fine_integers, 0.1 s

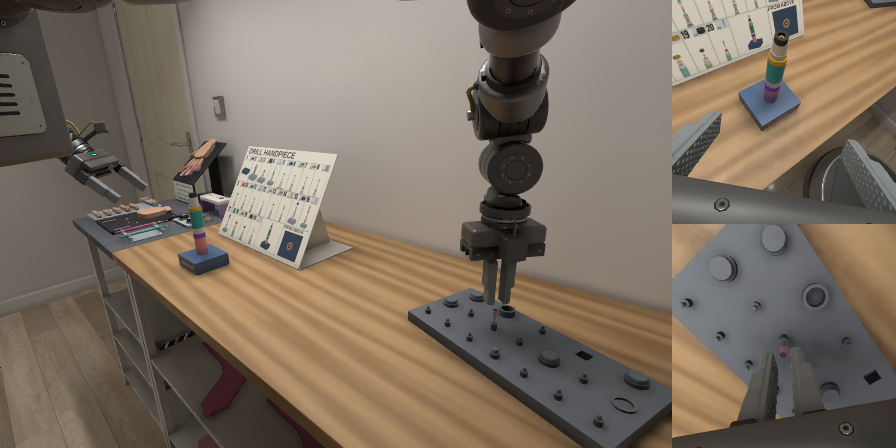R 353 -673 83, 0 0 -100, 25 -97 0, 14. L 542 129 210, 13 -72 -68, -98 -18 0, 110. Camera -221 -543 390, 93 21 -31, 20 -98 -5
35349,-67316,8281,31145,4014,-20,1361,54189,12947,21045,19069,-15921,8406,11000

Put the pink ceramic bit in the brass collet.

35357,-67323,8062,31140,4013,-17,1361,54187,12971,21030,19069,-15921,8406,11000
